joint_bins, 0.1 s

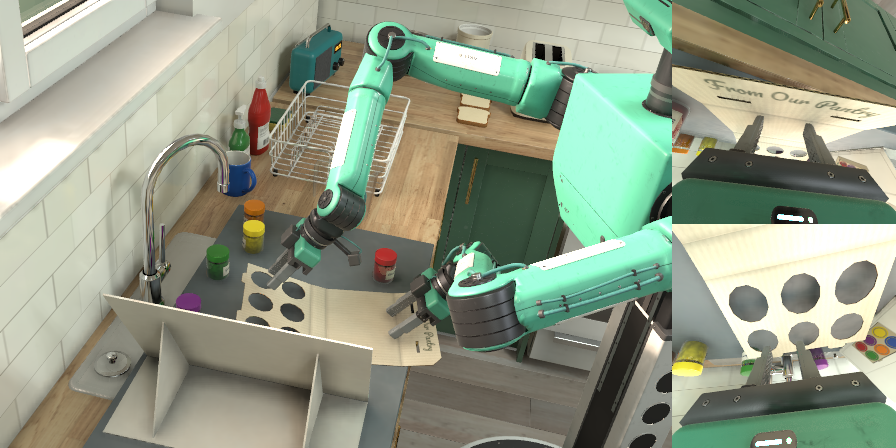R joints 99 23 -126 94 -125 56 -78, 701 -138 108, 55 -11 -83, 20 98 1, 35. L joints 78 7 -121 115 23 -83 116, 464 -55 41, 66 -13 -74, 20 98 0, 59. Torso joints 779. Base. Camera 935 1098 1071, -23 -81 -55, -97 21 9

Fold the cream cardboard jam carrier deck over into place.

128 128 128 128 130 128 126 82 128 128 128 128 128 128 128 136 128 128 128 128
